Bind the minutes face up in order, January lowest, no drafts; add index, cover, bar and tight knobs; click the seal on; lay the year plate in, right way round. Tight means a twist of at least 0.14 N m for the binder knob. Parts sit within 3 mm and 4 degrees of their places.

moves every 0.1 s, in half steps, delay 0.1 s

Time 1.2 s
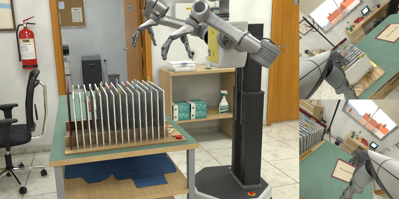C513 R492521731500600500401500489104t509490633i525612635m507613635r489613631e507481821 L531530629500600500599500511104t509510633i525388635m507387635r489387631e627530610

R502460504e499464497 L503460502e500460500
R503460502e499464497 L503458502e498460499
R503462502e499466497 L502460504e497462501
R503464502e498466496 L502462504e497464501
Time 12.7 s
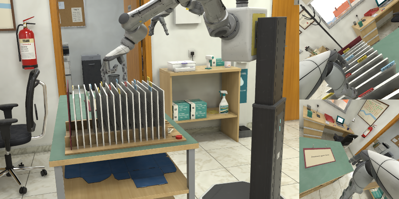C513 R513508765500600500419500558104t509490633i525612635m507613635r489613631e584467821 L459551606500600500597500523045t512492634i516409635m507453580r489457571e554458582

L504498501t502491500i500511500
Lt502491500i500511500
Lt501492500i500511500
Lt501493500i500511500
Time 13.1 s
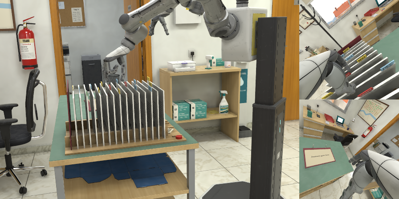C513 R513508765500600500419500558104t509490633i525612635m507613635r489613631e584467821 L459551606500600500597500524027t513481634i516423636m507453580r489457571e554458582

Lt501492500i500512500
Lt501491500i500506500
Lt502489500i501506500
Lt502489500
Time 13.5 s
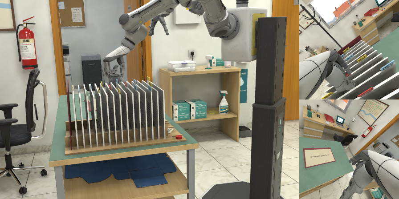C513 R513508765500600500419500558104t509490633i525612635m507613635r489613631e584467821 L459551606500600500597500524011t515471634i517434636m507453580r489457571e554458582

Lt500496499i501508498m500500499
Lt500501500i500501500m500499500
Lt500499500
L503508502t500494499i500504499
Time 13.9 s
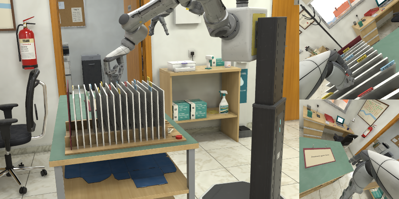C513 R513508765500600500419500558104t509490633i525612635m507613635r489613631e584467821 L459551606500600500597500524003t516465634i517439635m507453580r489457571e554458582

L502530504t502483495i503515494m500500497r500499497
L501544503t500499500i500498500m500501500r500499500
L502542501i499493502
L503530499t499504502m500500502r500500502
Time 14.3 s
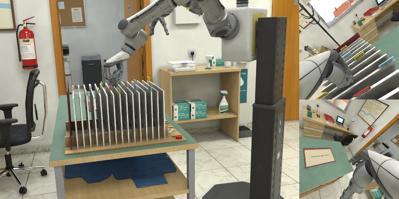C513 R513508765500600500419500558104t509490633i525612635m507613635r489613631e584467821 L458558607500600500597500524000t517458633i518442634m507453579r489456570e550459583

L504518501
L504508501t500498500i500502500
Lt501495500i500505500
Lt501495500
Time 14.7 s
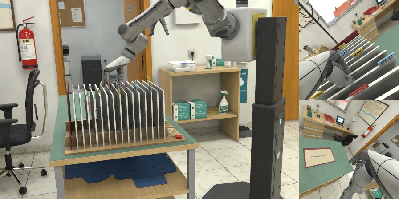C513 R513508765500600500419500558104t509490633i525612635m507613635r489613631e584466821 L459562607500600500597500524000t517461634i517439636m507453580r489456571e548460584

Lt501496500i501505500
Lt501488496i502513495m500500498r500500499
Lt503475489i505525487m500500496r500500497
L504478501t504465481i507534479
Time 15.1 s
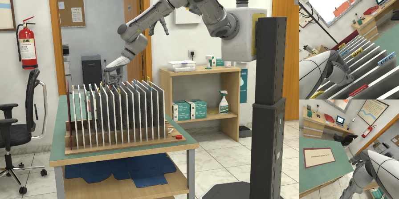C513 R513508765500600500419500558104t509490633i525612635m507613635r489613631e584467821 L458563607500600500597500524000t517458635i518442636m507453579r489456571e548460584

L504444501t504466482i507533480m500500497r500500497e523498491
L502416516t504466482i507534480m500500497r500500497
L497404539500500500500t504467483m500500497r500500497
L487422569t504467483m500500497r500500497
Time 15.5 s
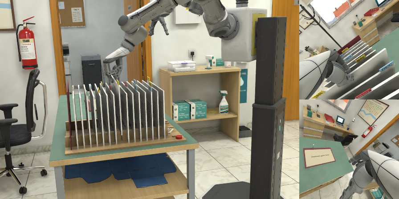C513 R513508765500600500419500558104t509490633i525612635m507613635r489613631e584466821 L458550609500600500597500524000t517456634i518442635m507453575r489456567e553459582

L479458599t504467483m500500497r500499497
L472484616t504466483m500500497r500499497
L471490621t504466483m500500497r500499497
L474486620t504466483m500500497r500499497
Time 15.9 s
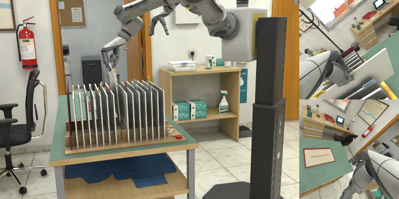C513 R513508765500600500419500558104t509490633i525612635m507613635r489613631e584467821 L453542630500600500597500524000t517457634i518442635m507452571r489455563e545461585

L478484618t504466483m500499497
L480484619t504466483r500499499
L477486620t504466483
L475488619t504466483e413530571
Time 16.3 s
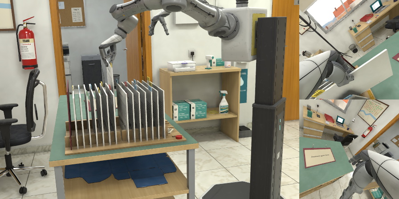C513 R513508765500600500419500558104t509490633i525612635m507613635r489613631e584466821 L447540656500600500597500524000t517457634i518442635m507451568r489454561e527468593

L475488619499500502500t504466483
L477488620497500508500t504466483
L477492620495500514500t504466483
L478494618494498523500t504466483
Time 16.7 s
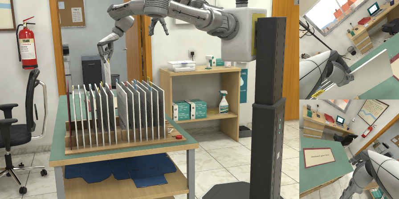C513 R513508765500600500419500558104t509490633i525612635m507613635r489613631e584466821 L440538681497600499597503524000t517457634i518442635m507451568r489454561e510473609

L480496619493498529500t504466483
L480498619491498535500t504466483
L480502619490498537500t504466483
L478502621490498539500t504466483
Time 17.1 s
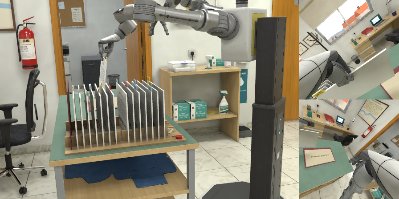C513 R513508765500600500419500558104t509490633i525612635m507613635r489613631e584466821 L434538707477597493594525525000t517456634i518442635m507451568r489454561e497479631

L478502618490496539500t504467483
L478504618490496539500t504467483e481520642
L479506616490498537500t504467483e494502655
L482502609491498535500t504467483e509486654
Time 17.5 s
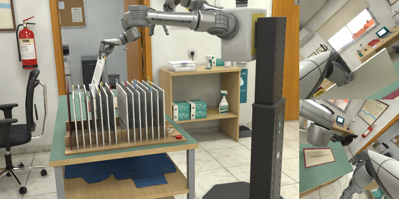C513 R513508765500600500419500558104t509490633i525612635m507613635r489613631e584466821 L427540733452587485583550525000t517456634i518442635m507451568r489454561e490484659

L484500595492498533500t504467483e521488647
L486504578493500529500t504467483e528494630
L491512557493500524500t504467483e529508604
L494518534494500520500t504467483e524520579
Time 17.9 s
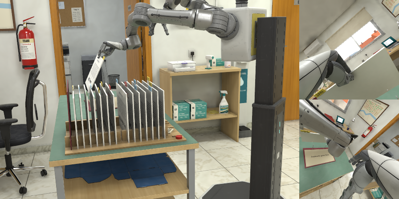C513 R513508765500600500419500558104t509490633i525612635m507613635r489613631e583466821 L422541752435573479570568522000t518456634i518442635m507451568r489454561e493481690

L499522516495500514500t504467483e517524550
L501520503497500508500t504468483e511518529
L502512497499500504500t504468483i507535480e507512522
L504506498t504468483e506508516
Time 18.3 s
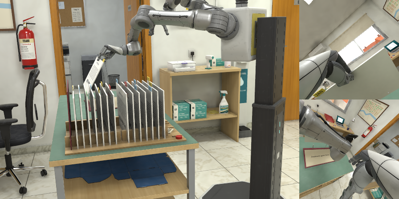C513 R513508765500600500419500558104t509490633i525612635m507613635r489613631e583466821 L421545755430567477564574520000t518456633i518441636m507451568r489454561e497483701

L506504499t503468484e506506516
Lt503469484e506504516
L503498499t503469484
Lt503469484e505504513
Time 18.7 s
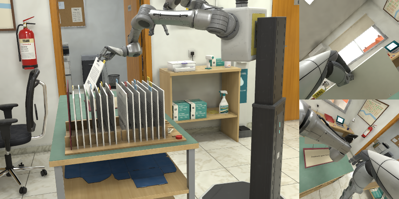C513 R513508765500600500419500558104t509490633i525612635m507613635r489613631e583466821 L421547756429567478564574521000t518455633i518441636m507451568r489454561e498483703

Lt503469484
Lt503469484
Lt503470484
L504496501499500502500t503470484
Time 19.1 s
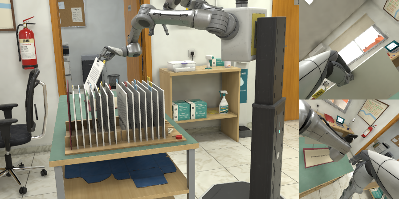C513 R513508765500600500419500558104t509490633i525612635m507613635r489613631e583466821 L421547755429567478564574521000t518455633i518441636m507451568r489454561e498482704

L502506497498500503500t503470484e505512513
L497524491498500506500t503470485e510518524
L509536497499500509500t503470485i508537479e513530531
L538540509498500511500t503470485e514540536
